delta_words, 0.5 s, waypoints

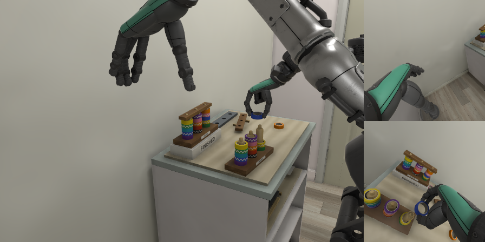R 253 371 1010, -7 100 -7, -77 -1 64, 34, tips 15 20 124, 23 69 125, 6 69 125, -10 42 56, -22 42 51. L -43 110 478, 0 100 0, 83 0 -55, 96, tips 15 12 123, 21 -106 124, 4 -106 125, -13 -107 122, -28 -104 102. Base. Camera 532, -2 36 93, 100 5 0

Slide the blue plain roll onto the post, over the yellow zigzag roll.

R right 5 down 4 near 20 ccw 3 close 14t501513498i499493498m500494498r500500500l501500500 L right 0 B500500500
